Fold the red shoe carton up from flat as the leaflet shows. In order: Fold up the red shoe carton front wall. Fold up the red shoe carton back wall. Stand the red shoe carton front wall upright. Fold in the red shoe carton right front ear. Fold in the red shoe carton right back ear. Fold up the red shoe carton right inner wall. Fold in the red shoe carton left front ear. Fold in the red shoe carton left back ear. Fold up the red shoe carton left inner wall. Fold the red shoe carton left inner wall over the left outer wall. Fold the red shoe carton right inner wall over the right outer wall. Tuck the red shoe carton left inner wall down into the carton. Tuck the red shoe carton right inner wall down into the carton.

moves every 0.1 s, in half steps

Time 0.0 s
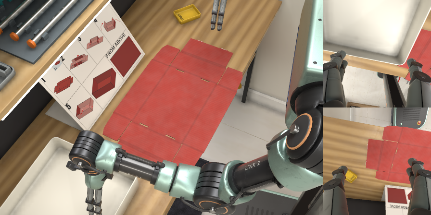C556 R542741508500600500470500405126t500425646i512574647m488574647e615650512 L447764357500600500530500595127t500575645i512426647m488426647e522713333

R504496498 L502498498
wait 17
R502496494500502500500t500501500i500499500m500499500 L502498498500502500500t500499500i500501500m500501500
R492496482496514504500t500509500i500491500m500491500 L508498498502512504500t500491500i500509500m500509500
R480498468494524506500t500512500i500488500m500488500 L514498498502524506500t500488500i500512500m500512500
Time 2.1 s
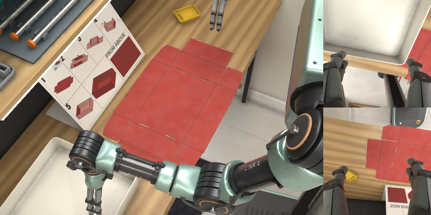C556 R541741507499600498466498406126t500428646i512571647m488571647e617655511 L447764357499600500534500594127t500573646i512429647m488429647e523714332

R474498462492532508500t500511500i500489500m500489500 L520500498502532508500t500489500i500511500m500511500
R468496452490538510500t500508499i500490499m500490499 L522498500502538510500t500492500i500511500m500511500
R464496446488544512500t500507500i500489500m500489500 L522498500502542510500t500493500i500504500m500504500
R458498442486548512500t500506500i500489500m500489500 L524500500502544510500t500494500i500504500m500504500
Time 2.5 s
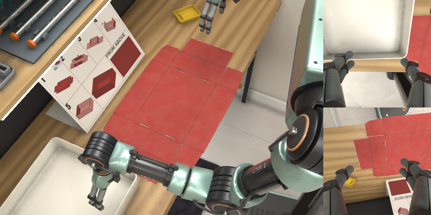C556 R534741498491599492442489419098t500441646i512556647m488556647e618674505 L451764358493600503557502582101t500560646i512442647m488442647e530717331

R458498442486548512500t500506500i500488500m500488500 L526500500502546510500t500499500i500500499m500500499
R458498442486546512500t500507499i500489496m500489496 L526500500502546510500t500499501i500507500m500507500
R460498444486548512500t500508500i500489492m500489492 L526498500502546510500t500501500i500502500m500502500
R460498444486548512500t500508500i500490490m500490490 L526498500502546512500t500498500i500503501m500503501
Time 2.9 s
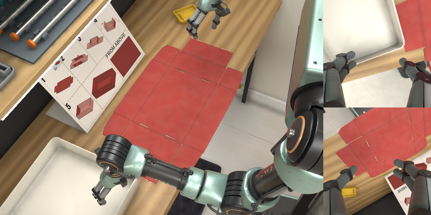C556 R524741486479597487419476446075t500449645i512541643m488541643e616690496 L456764358487599507581506558095t500558646i512446647m488446647e538720330

R460498442488546512500t500509497i500495493m500495493 L524500500504546512500t500487500i500509501m500509501
R460498442488546512500t500509494i500496494m500496494 L524500500504544510500t500499500i500501500m500501500
R460498442486546512500t500509490 L524498500502544510500t500493500i500506500m500506500
R458498444486546512500t500505494 L524500498502546510500t500505499i500495499m500495499
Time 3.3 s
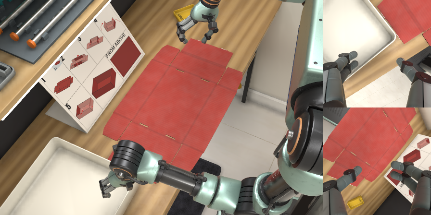C556 R515741474467593487409465479057t500460640i512534635m488534635e612706482 L461764359482597514595513529085t500552647i512450647m488450647e546722327

R458500442486548512500t500504494i500500499m500500499 L526500500502546510500
R460500442488548512500 L524500500502544510500
R460498442488548512500t500501501i500498499m500498499 L524498500502546510500
R458498440488548512500t500499501i500501500m500501500 L526500500504548512500
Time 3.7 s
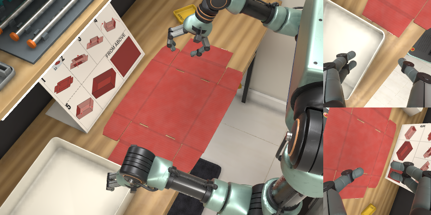C556 R506741462455589492411456515053t500464635i512534634m488534634e604720457 L466764359481596522598520495092t500555646i512446647m488446647e551723323

R460498444488544512500t500500499i500500501m500500501 L524498500504544510500
R476498464492528508500t500501497i500501501m500501501 L514498498502526506500
hold
hold
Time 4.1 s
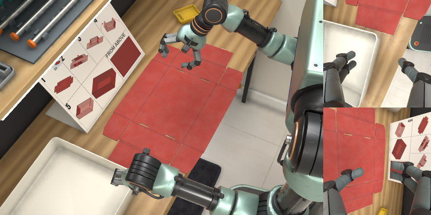C556 R499740454449586497420453537052t500464633i512534634m488534634e599724436 L469765359481594527594525476093t500555646i512446646m488446646e554724319

L502498504
hold
hold
L504498496
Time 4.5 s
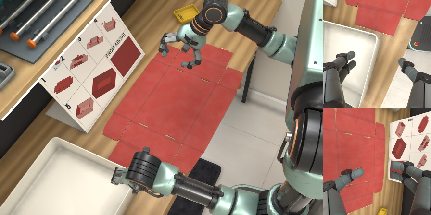C556 R500741455449586497419453536052t500465633i512534634m488534634e599724437 L469764360481594527594525476093t500555646i512446646m488446646e554724319

R504496496
hold
hold
hold
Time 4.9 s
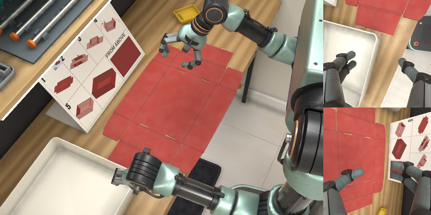C556 R500740455449586497419453536052t500465633i512534634m488534634e599724436 L469764359482594527594525476093t500555646i512446646m488446646e554724319

B502497497
B509488489
B519476478
B528465467
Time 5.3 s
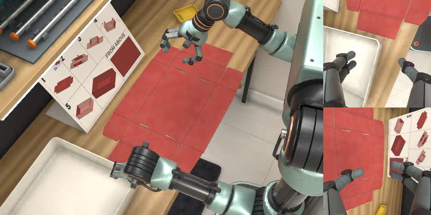C556 R501739461448586500421453539052t500465633i512534634m488534634e599724442 L467764367482594529593526473093t500555646i512446646m488446646e550724326

B533458461
B536454458
B534456460
B529463466
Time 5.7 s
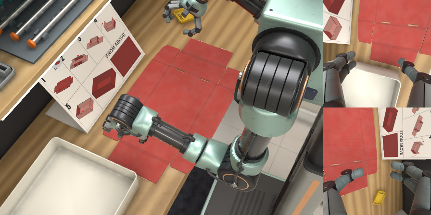C556 R503741497449586504426454548052t500465633i512534634m488534634e599724463 L459765407486595529589525462093t500555646i512446646m488446646e538724353

B521473474
B511486486
hold
hold
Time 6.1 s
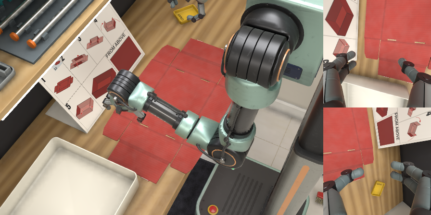C556 R507741510449586507428453552052t500465633i512534634m488534634e601724471 L458764422487595530587525458093t500555646i512446646m488446646e534724365

hold
hold
hold
hold
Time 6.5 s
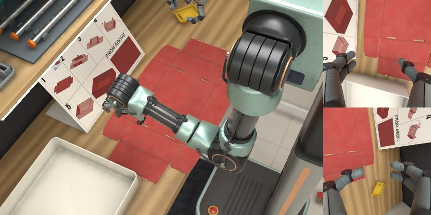C556 R507740508449586507428453551052t500465633i512534634m488534634e600724471 L458765421487594530587525458093t500555646i512446646m488446646e534724365

hold
hold
hold
hold
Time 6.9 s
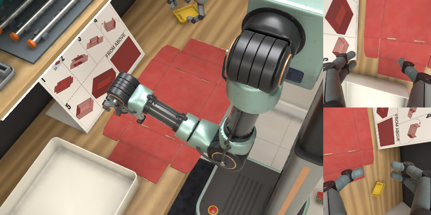C556 R507740508449586507428453551052t500465633i512534634m488534634e601724471 L458764421487594530587525458093t500555646i512446646m488446646e534724365

R528528476496500504500 L516520532512502488500
R554556452494502508500 L532544566522506478500
R570568440492502508500 L542552580526508472500
R570566438492502508500 L542550576526506472500
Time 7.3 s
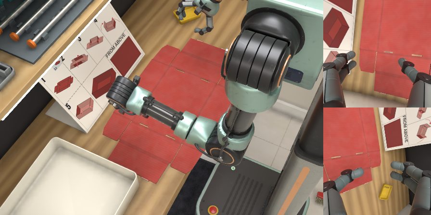C556 R516750500446584504430452554052t500465633i512534634m488534634e615721461 L464772432501591542589519458093t500555646i512446646m488446646e533723369

R568568436492502510500 L540552578528506472500
R564566440492500510500 L538554576528506474500
R566568440492500508500 L538554576528506474500
R566568440492502508500 L536554570524506476500
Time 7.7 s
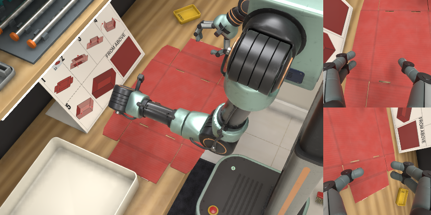C556 R530764487441581500434451557052t500465633i512534634m488534634e634712449 L472783449521579558590509456093t500555646i512446646m488446646e528722376

R568570438490502508500 L528554554516504484500
R568570438490502510500 L520554536
R568568438492502510500 L512546518
R566566440492502508500 L506538504
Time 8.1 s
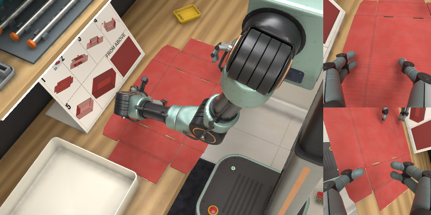C556 R543779474435576496438451561052t500465633i512534634m488534634e644702441 L477795458527573563589505455093t500555646i512446646m488446646e523720383

R566566440492500508500 L502534498
R560562444492500508500 L500530498
R540542464 L502528496
R512514490 Lm500497501
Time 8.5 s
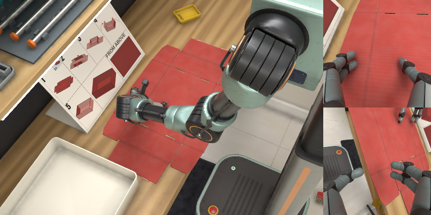C556 R556791463432573493441451564052t500465633i512534634m488534634e647697438 L477798459526572564589507456092t500556645i512446646m488448646e520719384

Lm500497501
Lm500496501
hold
Lt500498500m500495501
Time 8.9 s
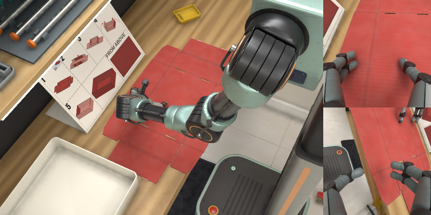C556 R556792463432573493441451564052t500465633i512534634m488534634e647697438 L477798459526572564589507456093t500556645i512446646m488448646e520719384

R494500504 Lt500498501m500494501
R490500506
R488500506 Lt500498501m500493501
hold
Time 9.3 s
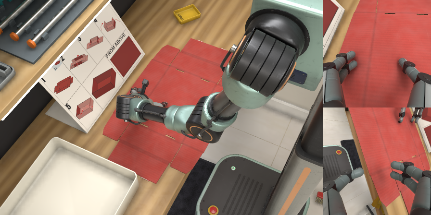C556 R555792463432573493441451564052t500465633i512534634m488534634e647698438 L477798459526572564589507456092t500556645i512446646m488448646e520719384

Lt500498501m500493501
Lm500492501
hold
R494510504 L506526496t500498501m500491501
R494536504 L508524494
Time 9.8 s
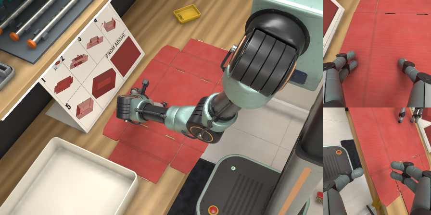C556 R555792463432573493441451564052t500465633i512534634m488534634e647698439 L477797458526572564589507456092t500555646i512446646m488447647e520719383

R492554504 L510524494m500491500
R488552506
R482536510 Lt500501500
R476518514 Lt500502500
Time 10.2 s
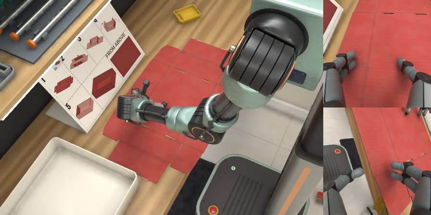C556 R553802464431572493441451564052t500465633i512534634m488534634e642704442 L478797458527572564589507455090t500552646i512446646m488445647e521720383

R470506518 Lt500503500m500494499
R468502518
R472494516498500500500 Lt500504500
R480482508496500500500 Lt500505499m500495499
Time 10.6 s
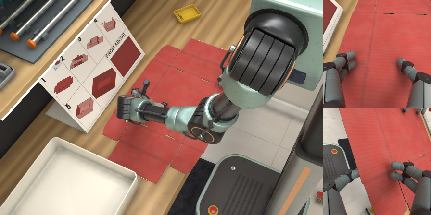C556 R547803468431572492441451564052t500465633i512534634m488534634e638707444 L478797458527572564589507455091t500553646i512446646m488445647e521720383

R486472500490498500500
R480468492476494500500 Lt500505499
R470462490470488498500 Lt500506500m500495500
R460450496474486494500t500502499
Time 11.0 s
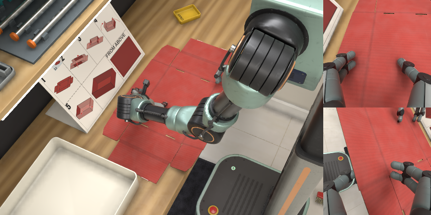C556 R544796466433571479438461568055t500462634i512534634m488534634e639708447 L478798458527572564589507455091t500553645i512446646m488445646e521720383

R452444506480486490500
R444448512484488488500t500504498 Lt500506500
R436456518486488488500t500505498 Lt500506500m500495500
R430468522488488488500t500506498 Lt500507500m500496500
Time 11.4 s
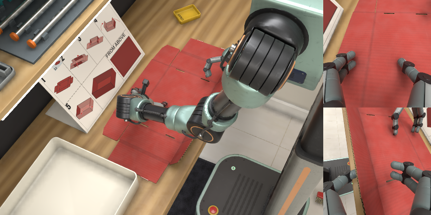C556 R534786467441572464428474565055t500461633i512534634m488534634e633714454 L477797458527572564589506455092t500554645i512446646m488445646e521719383

R430480524490490490500t500506499
R436490522492492492500t500506499
R446500518t500506499 Lt500507500
R450508516498498496500t500506499
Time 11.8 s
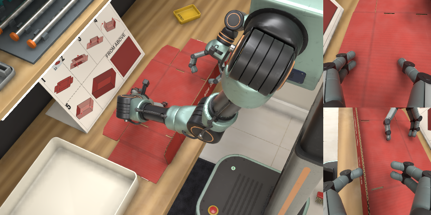C556 R523784471448573457423482561054t500463632i512534634m488534634e620720460 L477798458527572564589507455092t500555645i512446646m488446646e521720383

R454514516498498498500 Lt500507500
R454518518498498498500 Lm500495501
R458522516498498498500
R468522514 Lt500508500
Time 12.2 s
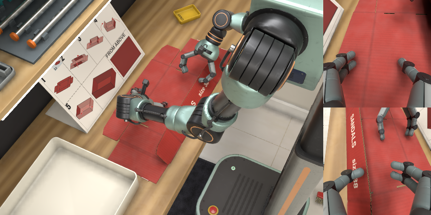C556 R515788474451574454422485560052t500465632i512534634m488534634e610722464 L477797458527572564589507455092t500555646i512446646m488446647e521720383

R474522512t500504500
R474524512 Lm500495500
R484518508 Lt500509499
R506496498504502504500t500507502 Lt500503499i500502500m500498499
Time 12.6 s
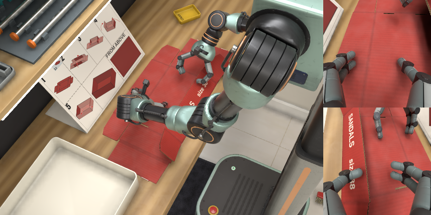C556 R513790475452574453421486560054t500463631i512534634m488534634e607723466 L477797458527572564589507456092t500554646i512446646m488445647e520719383

R528478488t500508502 Lt500497500i500504501m500502500
R546472480504502506500 Lt500494500i500505501m500503501
R556476476 Lt500495500i500502500
R558488470498496498500t500501500 Lt500497500m500502501
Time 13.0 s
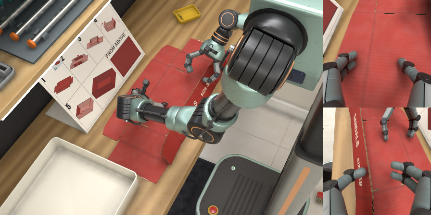C556 R522784471449574456422483561047t500469633i512534634m488534634e618720461 L477798458527572564589507456090t500554645i512450647m488445646e521720383

R554498464494490490500t500499500 L504510494t500499500i500498499
R552504460492484484500t500498500 L498482496i500498500m500503500
R542504466492484486500t500497500 L494462496t500501500i500498500m500503500
R524500480494492492500t500496500 L496466498t500503500i500497500
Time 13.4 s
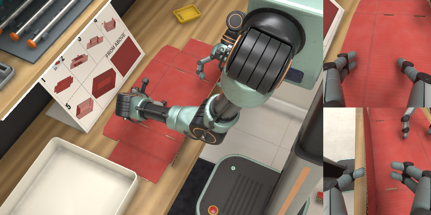C556 R532785464460575448416493554049t500468633i512534634m488534634e623718458 L477794458527573563589506455089t500553645i512448647m488446647e524721382

hold
R506500496
L502498500
hold
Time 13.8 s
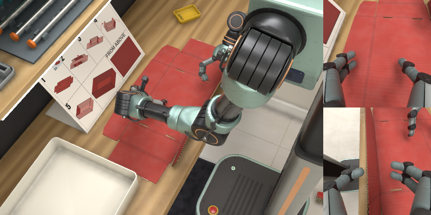C556 R534785463461575447416495553052t500465633i512534634m488534634e623718458 L477792458527573563589506455092t500555645i512446647m488446647e524721382

hold
R504500498 L500498500
R506500496 L500498500
hold
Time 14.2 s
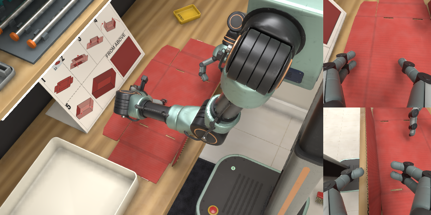C556 R534785463461575446416495553052t500465633i512534634m488534634e624718457 L477792458527573563589506455092t500555645i512446647m488446647e524720382

hold
hold
Rt500507496i500494496m500494496 L482484496496500500500t500492500i500507500m500507500
Rt500512496i500489496m500489496 L464470492490500502500t500487496i500512497m500512497
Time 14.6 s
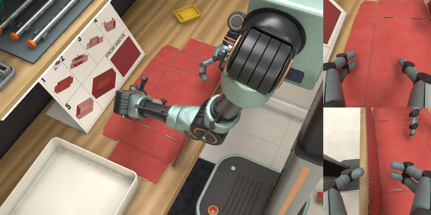C556 R534785463461575447416495553050t500466632i512533634m488533634e624718457 L475791458527573562589505455090t500554645i512447647m488447647e523720382

R502500498t500511497i500489497m500489497 L458470490482500502500i500512496m500512495
R504500496t500506499i500494499m500494499 L464480488474500502500t500493496i500513489m500513489
R518502490t500504500i500500499m500500499 L462482490470500504500t500495495i500506493m500506493
R534504482t500504499i500500499m500500499 L462484490470500504500t500494492i500504493m500504493
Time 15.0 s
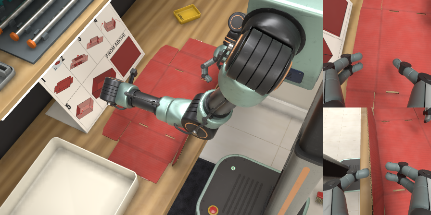C556 R536785462462575446416495553030t500477629i512524631m488524631e625718457 L467787455525583549589499455061t500541641i512464638m488464638e517718386

R542508478t500506498i500497499m500497499 L464484488470500504500i500502496m500502496
R540514478t500499500i500497500m500497500 L464484488468500504500
R538520480500498500500t500499500i500498500m500498500 L462484488468500504500t500499498
R534526480t500502499i500496499m500496499 L462484490470500504500t500500502i500501499m500501499
